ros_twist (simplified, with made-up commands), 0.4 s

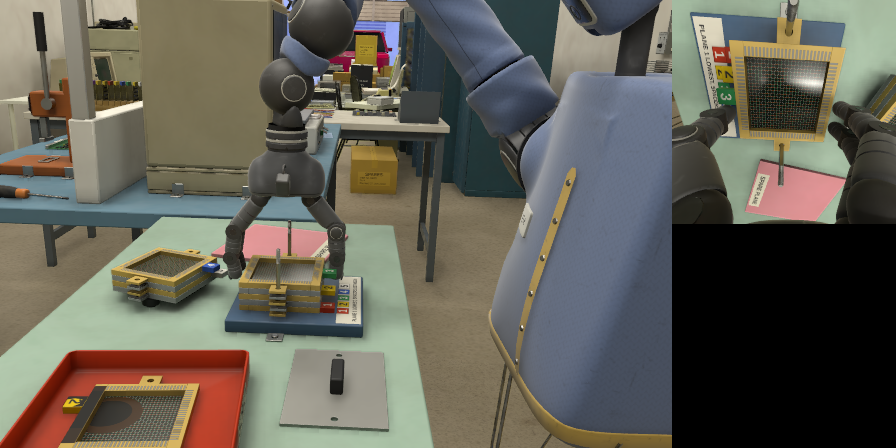R 522 -14 58, 0 1 -100, 100 -4 0, 128, tips 0 -76 177, 15 74 178, -15 74 178. Base. Camera 455 829 379, -1 -96 -29, -100 0 3

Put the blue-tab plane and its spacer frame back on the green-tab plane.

twist: {linear: {x: -0.001, y: 0.001, z: 0.138}, angular: {x: -0.01, y: -0.01, z: -0.15}}
gripper: {position: 0.128}
thumb: {thumb_x: 0.000, thumb_y: 0.000, thumb_z: 0.000}
index: {index_x: 0.000, index_y: 0.000, index_z: 0.000}
middle: {middle_x: 0.000, middle_y: 0.000, middle_z: 0.000}
cmd_vel: {linear: {x: 0.000, y: 0.000}, angular: {z: 0.000}}
